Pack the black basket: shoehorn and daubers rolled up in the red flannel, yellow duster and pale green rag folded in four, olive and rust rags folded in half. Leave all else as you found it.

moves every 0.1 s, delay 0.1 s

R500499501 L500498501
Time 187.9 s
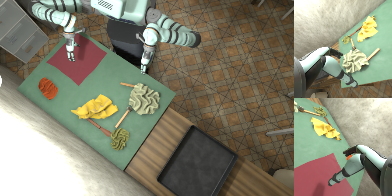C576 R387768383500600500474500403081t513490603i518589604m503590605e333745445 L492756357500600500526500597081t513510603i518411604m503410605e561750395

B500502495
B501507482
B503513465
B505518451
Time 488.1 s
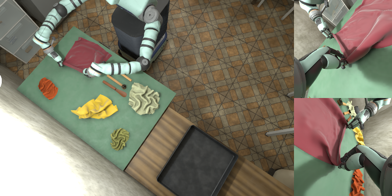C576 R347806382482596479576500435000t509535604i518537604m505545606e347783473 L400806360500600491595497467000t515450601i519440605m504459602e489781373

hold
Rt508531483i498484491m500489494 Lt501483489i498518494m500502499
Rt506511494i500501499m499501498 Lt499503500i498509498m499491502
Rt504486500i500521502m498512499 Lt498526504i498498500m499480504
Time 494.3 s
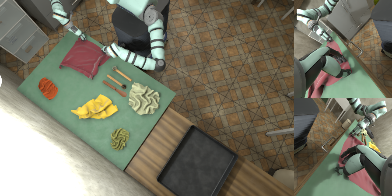C576 R377810435500600499578499437025t513524604i518569606m503553605e335783516 L428810402500600500582500442027t513478604i518443605m504433605e514786372

R499500502t500503500m500495500 Lt500497500i500504500m500501500
Rt500503500i500501500m500499500 Li500504500m500501500
R499501501t499504500 Lt500498500i500505500m500501500
Lt500497500i500506500m500501500
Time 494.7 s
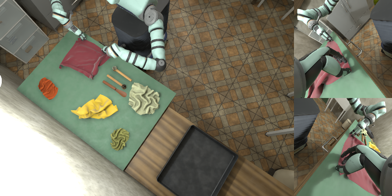C576 R377810436500600499578499437021t513527604i518570605m503553606e335783516 L429810402499600500582501442024t513475604i518446606m503430606e515786372

Rt500504500 Li500502500
Rt500504500 Lt500497500i500501499
Rt500504500 Lt500497500
R499499501t500504500 L501500500
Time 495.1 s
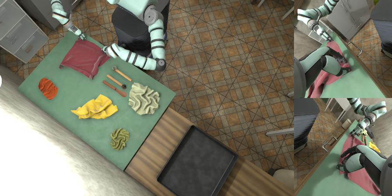C576 R377810436500600499578499437018t513531605i518570605m503553606e335783516 L429810402500600500582501442021t513472604i518446606m503431606e515786372

R499498501t500504500 L501499500t500497501
Rt500504500 L501498500t500497500i500501500
R500496500t500505500 L501497500t500496500
R499488498500500499500t500505500 L499489498501499501500t500495500
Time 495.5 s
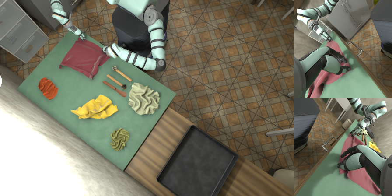C576 R377810436500600500578500437013t513536605i518570605m503552606e335782516 L429810402500600500582500442018t513469605i518447605m503431606e515786372

R498479497499500498500i500499500m500498499 L498479495501498503500
R497474496498500498500t501513494i500488499m501492498 L498474493501498503500t500496500
R496474495497500498500t503526487i499480497m501489496 L497474493502499503500t500495500
R496477495498500498500t500499500i500497500m500497500 L497476494502499503500t499494500
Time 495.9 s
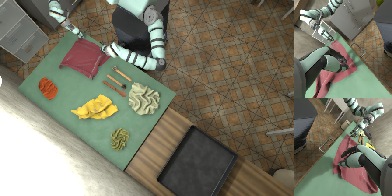C576 R375801434502600498578497437000t513545603i518563605m504548605e335778514 L427801399497600502583504444013t513464605i518447605m503431606e514781371

R497481496499500498500t498489504i500499501m500497501 L498481494t500493497i500505498m500503499
R499488498499500499500t498486505i500498501m500498502 L499489497501499501500t502481490i499515495m500509498
Rm500497501 L500496500t500503500i500504500m500505500
Ri500495500 Lm500504501
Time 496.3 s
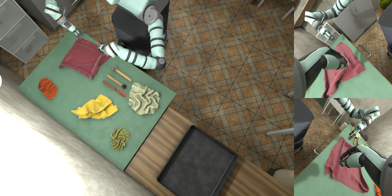C576 R374795432505600496578494437000t514542604i517558605m504543605e335777513 L426795397494600504584507446000t512456602i517450604m503437604e514779371

Ri500495500 Li500503501m500503501
Ri500495500 Li500504500m500505500
Rt499494500i500492500m500504500 Lt500504500i500502500m500510500
R502502501500498500500t499487500i500498500m500511501 L500501503499500499500t500514500i500492500m500505500
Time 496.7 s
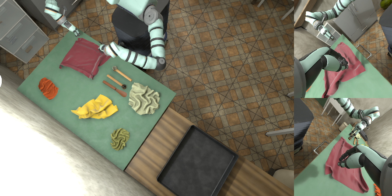C576 R374795432505600496578494437000t514540604i517553605m504541605e335777513 L426795397494600504584507446003t512463605i518453606m503441605e514779371

R504506501501495501500t499483500i500505500m500517502 L500505505499501499500t501517500i500486500m500497500
R505508500501494502500t499480500i500513500m500516500 L500508507499502498500t501521500i500482500m500489500
R505508500501494503500t500483500i500514500m500513499 L500509507498501498500
R506508501502494502500m500509499 L500508508498501498500
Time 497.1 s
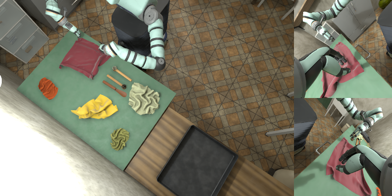C576 R375798432503600497582496443024t513521604i518558606m504558606e335779510 L426798399497600502583504444030t513481605i518438606m503438605e512780371

R506508501502494502500m500506500 L501507508499501498500
R505508501501494502500 L501508507499501498500
R504508501501494502500 L500509506499501499500
R504509501501494501500 L500509505
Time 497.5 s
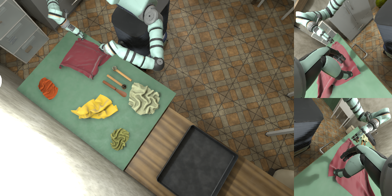C576 R377802433500600500587500451039t513513604i518565605m503565605e335781507 L426802402500600500582501443040t513487604i518434606m503435606e511781371

R504509500500494500500 L500510504
R503510500500495500500 L501510502e498512502
R501510501 L501510501
R501509501 L501509501
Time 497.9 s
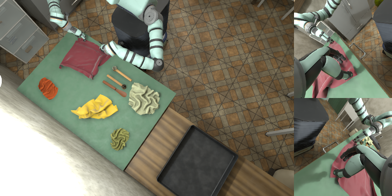C576 R378807432500600500591500458040t513513604i518565605m503566605e336784506 L426807403500600500582500443040t513487604i518434606m503435606e511785372

R501508501 L500508501
R501505501 L500505500
L501501500
hold
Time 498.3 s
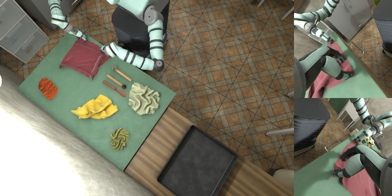C576 R379810433500600500591500458039t513513604i517565605m503565605e336785507 L426810403499600500582501443040t513487604i518434605m503435605e512787372

Lt499500500
Rt500502500i501499500m500499500 Lt499498500i500501500m500501500
R501501500t500506500i500495500m500495500 L500501501t500495500i500505500m500505500
R503500499 L498501502
R504500499i500495500m500495500 L497501502i500505500m500505500
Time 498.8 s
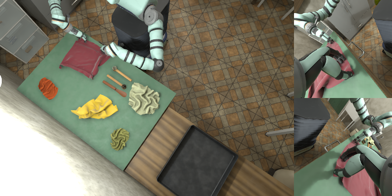C576 R379810432500600500591500458032t513517604i517562605m504562605e336786506 L425810404499600500582501443036t513485604i518436606m503438605e511787372

R503501499t500504500i500495500m500495500 L497501502t500495500i500506500m500505500
R503500499t500504500i500495500m500495500 L498501502i500506500m500505500
R503500499i500495500m500495500 L498501503t500495500i500506500m500505500
R503501499t500504500i500495500m500495500 L497501503t500495500i500506500m500505500
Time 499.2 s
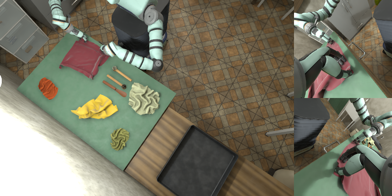C576 R381810432500600500591500458023t513521604i517557605m504556605e336786505 L424810405499600500582501443027t513483605i518442606m503444605e509787372

R504501499t500504500i500495500m500495500 L497501502t500495500i500506500m500505500
R504500499t500504500i500495500m500495500 L497501502t500494500i500506500m500505500
R503501499t500505500i500495500m500495500 L498501502t500493500i500506500m500505500
R502501499t500505500i500495500m500495500 L499501502t500493500i500507500m500505500
